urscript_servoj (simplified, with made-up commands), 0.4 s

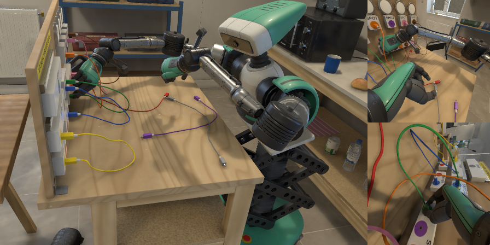R joints 119 29 -89 65 109 -42 -77, 781 -61 61, 72 1 -69, -2 100 0, 0, tips 16 36 123, 16 57 125, 6 45 63, -10 43 56, -22 42 51. L joints 132 52 -85 123 114 -47 55, 425 -40 133, -36 -57 -74, -84 54 0, 19, tips 15 -23 124, 15 -70 125, 7 -43 74, -10 -40 66, -21 -39 59. Torso joints 89. Base. Camera 715 1015 569, -26 -83 -50, -96 25 9
right: servoj([2.0787, 0.5094, -1.5611, 1.1359, 1.8977, -0.7381, -1.3384])
right: rq_move(255)
right: set_thumb([0.016, 0.036, 0.123])
right: set_index([0.016, 0.057, 0.125])
right: set_middle([0.006, 0.045, 0.063])
right: set_ring([-0.010, 0.043, 0.056])
right: set_little([-0.022, 0.042, 0.051])
left: servoj([2.3002, 0.9109, -1.4913, 2.1414, 1.9934, -0.8187, 0.9607])
left: rq_move(206)
left: set_thumb([0.015, -0.023, 0.124])
left: set_index([0.015, -0.070, 0.125])
left: set_middle([0.007, -0.043, 0.074])
left: set_ring([-0.010, -0.040, 0.066])
left: set_little([-0.021, -0.039, 0.059])
set_torso([0.089])
set_base([0.000, 0.000, 0.0000])

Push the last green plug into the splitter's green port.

right: servoj([2.1135, 0.5341, -1.6027, 1.1878, 1.8928, -0.7134, -1.2938])
right: rq_move(248)
right: set_thumb([0.016, 0.034, 0.124])
right: set_index([0.016, 0.058, 0.125])
right: set_middle([0.006, 0.045, 0.062])
right: set_ring([-0.010, 0.042, 0.056])
right: set_little([-0.022, 0.042, 0.052])
left: servoj([2.3038, 0.7464, -1.5976, 2.1391, 1.8007, -0.6850, 1.1444])
left: rq_move(205)
left: set_thumb([0.015, -0.022, 0.124])
left: set_middle([0.006, -0.043, 0.074])
left: set_little([-0.021, -0.039, 0.058])
set_base([0.001, 0.000, -0.0006])
